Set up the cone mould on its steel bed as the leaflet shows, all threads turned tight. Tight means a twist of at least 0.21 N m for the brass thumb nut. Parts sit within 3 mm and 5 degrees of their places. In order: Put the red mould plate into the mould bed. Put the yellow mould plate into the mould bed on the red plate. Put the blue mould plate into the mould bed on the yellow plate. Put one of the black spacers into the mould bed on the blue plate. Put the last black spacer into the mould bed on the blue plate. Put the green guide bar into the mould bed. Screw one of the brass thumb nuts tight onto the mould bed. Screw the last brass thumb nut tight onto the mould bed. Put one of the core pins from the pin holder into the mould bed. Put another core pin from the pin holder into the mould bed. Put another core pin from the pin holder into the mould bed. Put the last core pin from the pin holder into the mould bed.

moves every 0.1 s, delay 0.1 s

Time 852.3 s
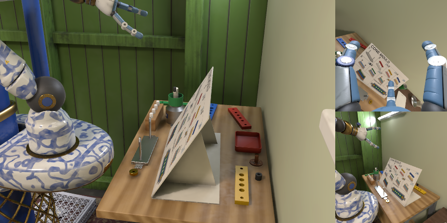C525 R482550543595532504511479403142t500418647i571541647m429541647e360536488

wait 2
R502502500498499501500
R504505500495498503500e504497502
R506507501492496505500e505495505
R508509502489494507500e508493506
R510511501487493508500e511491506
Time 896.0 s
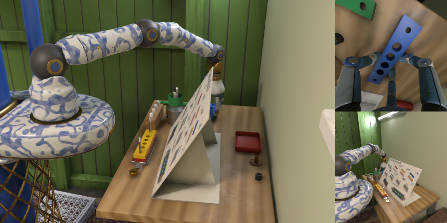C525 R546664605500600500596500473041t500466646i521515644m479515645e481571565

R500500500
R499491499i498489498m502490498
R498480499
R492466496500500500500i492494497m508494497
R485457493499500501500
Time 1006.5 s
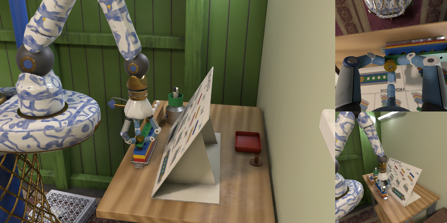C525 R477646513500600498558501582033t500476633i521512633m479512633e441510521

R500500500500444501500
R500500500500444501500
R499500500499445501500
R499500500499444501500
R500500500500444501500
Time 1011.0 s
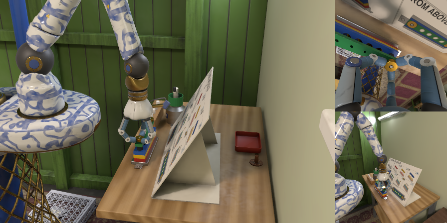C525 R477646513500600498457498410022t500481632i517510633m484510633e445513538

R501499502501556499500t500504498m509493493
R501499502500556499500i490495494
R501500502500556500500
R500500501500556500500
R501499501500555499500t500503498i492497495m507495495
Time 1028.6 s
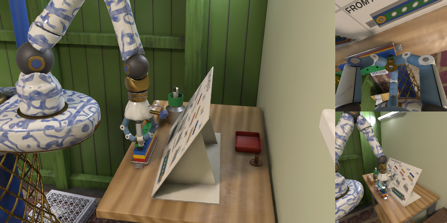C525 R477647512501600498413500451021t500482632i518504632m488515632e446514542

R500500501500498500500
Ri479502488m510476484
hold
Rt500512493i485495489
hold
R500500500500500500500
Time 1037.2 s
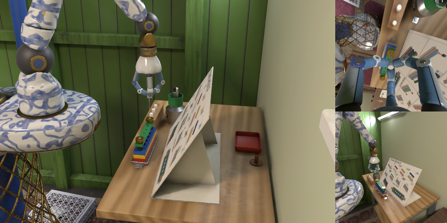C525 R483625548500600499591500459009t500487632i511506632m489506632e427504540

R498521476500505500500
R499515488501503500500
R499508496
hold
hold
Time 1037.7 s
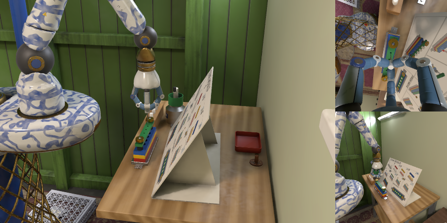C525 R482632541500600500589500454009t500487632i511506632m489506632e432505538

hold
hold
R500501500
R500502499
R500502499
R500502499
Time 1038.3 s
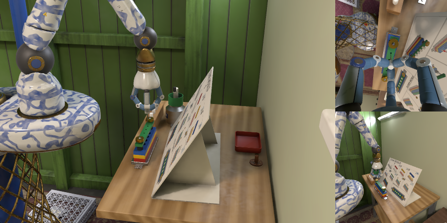C525 R482633541500600500589500454009t500487632i511506632m489506632e432506539

R500503499
R500504499
R500504500
R500504500
R500503500
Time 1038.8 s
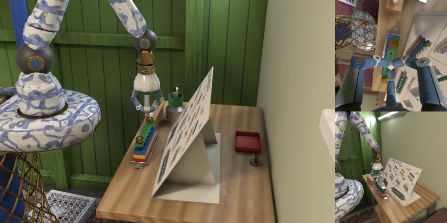C525 R482635541500600500589500454009t500487632i511506632m489506632e434506539

hold
hold
hold
R500507500
R500515500
R500519499m505496497
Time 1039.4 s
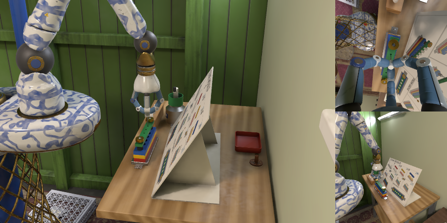C525 R482638541500600500589500454009t500487632i511506632m489506632e437508539

R500519500
R500516500
R500511500
R500505500
hold
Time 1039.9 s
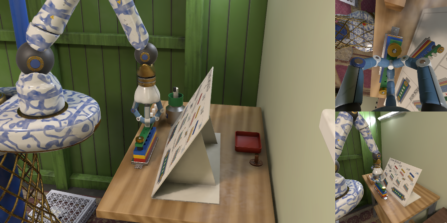C525 R482646541500600500589500454009t500487632i510506632m488506632e443512540

hold
Rt500503498i496497496m505498497
Rt500501499i498499499m502499499
Rt500499500i501500500m499500500
Rt500499500i501501500m499501500
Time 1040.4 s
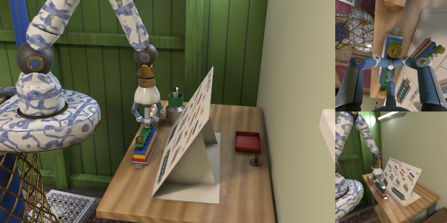C525 R482646541500600500589500454010t500487632i510506632m488506632e443512540

Rt500498500i502501500m498501500
Rt500498500i502501500m498501500
Rt500496500i503502500m497502500
Rt500497500i504502500
hold
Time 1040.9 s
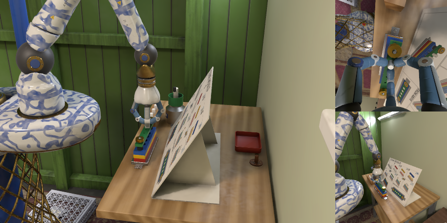C525 R482646541500600500589500454019t500482632i514508632m484508632e443512540

Rm499501500
hold
R500499500
R500497500m500501500
R500489501
R500482504500499499500t500497500i502501500m498502500
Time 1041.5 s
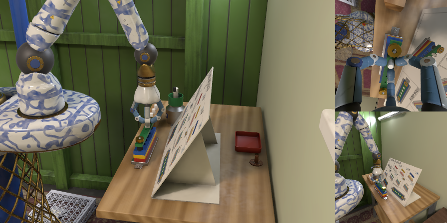C525 R482644541500600500589500454022t500481632i516509632m483509632e441510540

R500480518501495492500
R500483533502491486500i502501500
R500492543503489484500
R501500548504487485500
R503506549504486489500
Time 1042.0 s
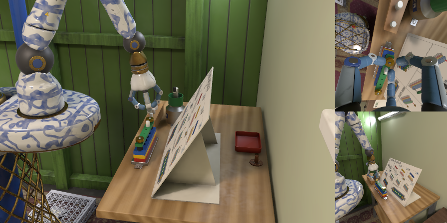C525 R483638559521598506593482468027t500479632i518510632m481511632e430506543

R503508549504486493500
R505510549502487498500
R506512549498487504500
R508513546493488512500
R510512539490490517500
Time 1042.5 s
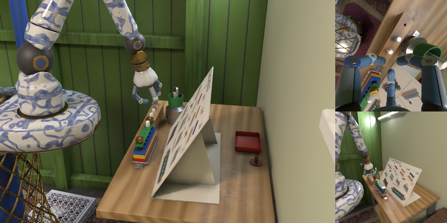C525 R485643585516598509598484492027t500479632i518510632m481511632e436513557

R509509527491493515500
R505506517494496510500
R502502508497498505500
hold
R500500500
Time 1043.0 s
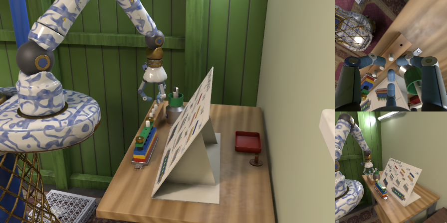C525 R487646593500600499600500500027t500479632i518510632m481511632e443521566

hold
hold
hold
R500508500
R500517500t500503500i498499500m502499500
R500518500t500505500i496498500m504498500
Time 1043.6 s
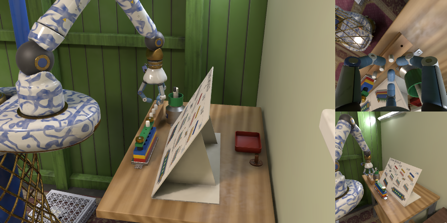C525 R487650593500600500600500500026t500479632i518510632m482511632e444523567

R500513500i496498500
R500507500t500504500i496498500m504497500
Rt500503500i496498500m504497500
Rt500503500i496498500m504497500
Rt500504500i496497500m504498500
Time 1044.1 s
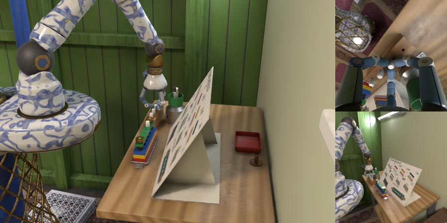C525 R487654593500600500600500500013t500485632i512507633m487507633e446525568

Rt500504500i496497500m504498500
Rt500500499i498499498m502499498
Rt500501498i496498496m505498496
Rt500504496i493496494m507496494
hold
Rt500504498m506497496
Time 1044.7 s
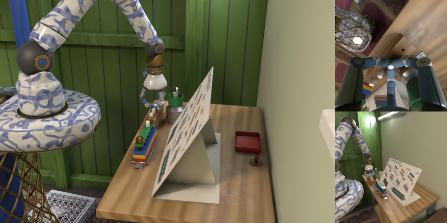C525 R487654593500600500600500500009t500487631i511506632m489506632e446525568

R500498500i494497496
R500490500
R499480500
R499472500
R500467498
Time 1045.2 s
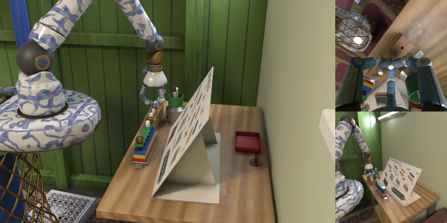C525 R487648593500600500600500500009t500487632i511506632m489506632e442521565

R499464490501502500500
R497462479501505500500
R495468465500508501500
R494476455499510501500
R493483450499511501500
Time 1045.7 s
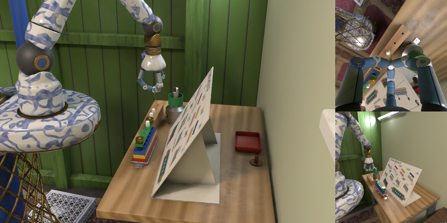C525 R486630582500600501600500491009t500487632i510506632m489506632e433509553

R492487447499511501500
R492491447498511501500
R493493446498511501500
R493497446498511501500
R493502448498512501500
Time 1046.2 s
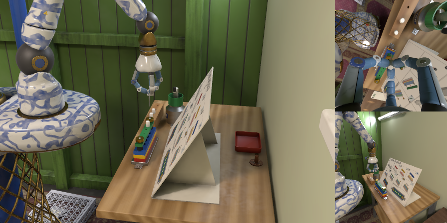C525 R483624557500600500596500473009t500487631i510506632m489506632e426504543

R495512454499512500500
R498519463500511499500
R500519476501508499500
R500514488501505499500e512505502
R500508495
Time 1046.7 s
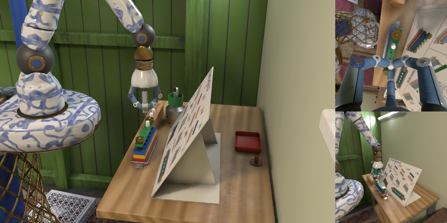C525 R481631534500600501589500454009t500487631i510506632m489506632e431505537

hold
hold
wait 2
R500500500
R500502500499500501500
R501503501
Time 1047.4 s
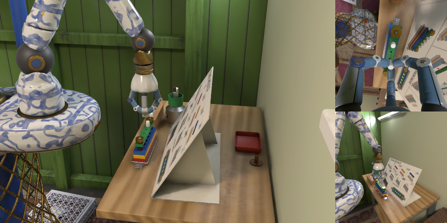C525 R481632534500600500588500453009t500487631i510506632m489506632e432505538

R501503501
R500503500
R500504500
R500504500
R500504500
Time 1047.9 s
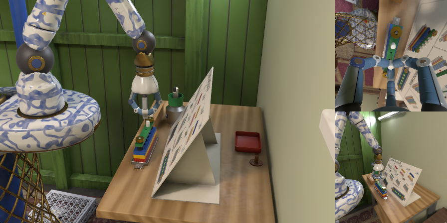C525 R481635534499600500588500453009t500487631i510506632m489506632e434506539

R500503500
hold
hold
hold
R500507500
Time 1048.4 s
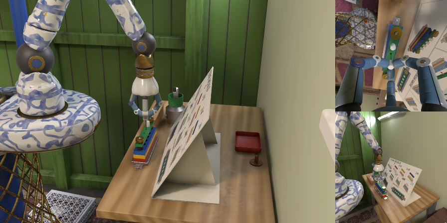C525 R481636534499600500588500453009t500487631i510506632m489506632e434506539

R500515500
R500519500
R500519499
R499516499
R500510500
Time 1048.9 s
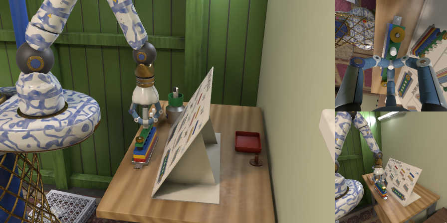C525 R481644534499600500588501453009t500487631i510506632m489506632e441510540

R500505500500500500500
hold
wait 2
Rt500502498i497498498m503498498
Rt500500499i499500500m501500500
R500499500t500499500i501500500m499500500
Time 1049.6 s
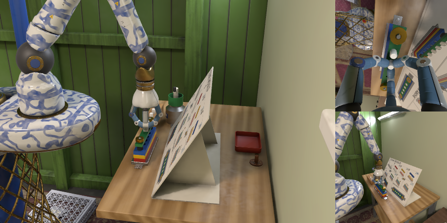C525 R481646534499600500588501453010t500487631i511506632m489506632e443511540

Rt500498500i501501500m499501500
Rt500498500i502501499m498501499
Rt500497500i502502500m498502500
Ri503502500m497502500
Ri503502500
